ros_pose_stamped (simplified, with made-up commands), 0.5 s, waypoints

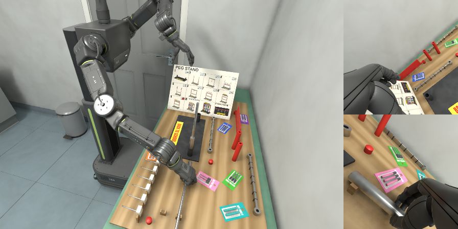R 611 -501 36, 0 0 -100, 100 -4 0, 15, tips 13 26 105, 20 53 105, 5 54 105, -8 34 50, -18 33 45. L 493 -81 386, 0 0 -100, -100 0 0, 81, tips 13 10 103, 18 -89 104, 3 -90 105, -11 -90 102, -24 -88 86. Base. Camera 614 -930 706, -15 78 -60, 98 21 4
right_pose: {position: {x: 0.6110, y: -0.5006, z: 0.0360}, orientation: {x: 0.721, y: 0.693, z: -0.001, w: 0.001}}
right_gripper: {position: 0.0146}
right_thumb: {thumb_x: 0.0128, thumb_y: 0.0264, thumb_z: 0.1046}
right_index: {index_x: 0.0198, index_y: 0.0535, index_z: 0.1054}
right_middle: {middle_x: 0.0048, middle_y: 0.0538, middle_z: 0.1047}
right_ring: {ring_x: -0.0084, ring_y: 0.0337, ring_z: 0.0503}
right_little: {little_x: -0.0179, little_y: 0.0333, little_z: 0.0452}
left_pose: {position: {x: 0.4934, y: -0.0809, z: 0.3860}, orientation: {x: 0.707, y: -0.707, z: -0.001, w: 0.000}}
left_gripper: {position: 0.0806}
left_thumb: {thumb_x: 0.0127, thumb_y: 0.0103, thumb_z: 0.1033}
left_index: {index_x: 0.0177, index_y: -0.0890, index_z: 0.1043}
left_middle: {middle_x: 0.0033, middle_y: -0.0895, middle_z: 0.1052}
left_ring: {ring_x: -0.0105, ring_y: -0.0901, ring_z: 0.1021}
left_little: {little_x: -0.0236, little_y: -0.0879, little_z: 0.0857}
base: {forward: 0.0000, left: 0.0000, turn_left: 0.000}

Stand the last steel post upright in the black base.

right_pose: {position: {x: 0.5972, y: -0.4893, z: 0.0801}, orientation: {x: 0.694, y: 0.717, z: 0.001, w: 0.063}}
right_gripper: {position: 0.0003}
right_thumb: {thumb_x: 0.0149, thumb_y: 0.0461, thumb_z: 0.0974}
right_index: {index_x: 0.0181, index_y: 0.0424, index_z: 0.1016}
right_middle: {middle_x: 0.0048, middle_y: 0.0458, middle_z: 0.1015}
right_ring: {ring_x: -0.0083, ring_y: 0.0347, ring_z: 0.0480}
right_little: {little_x: -0.0180, little_y: 0.0344, little_z: 0.0429}
left_pose: {position: {x: 0.4932, y: -0.0808, z: 0.3859}, orientation: {x: 0.707, y: -0.707, z: -0.001, w: 0.000}}
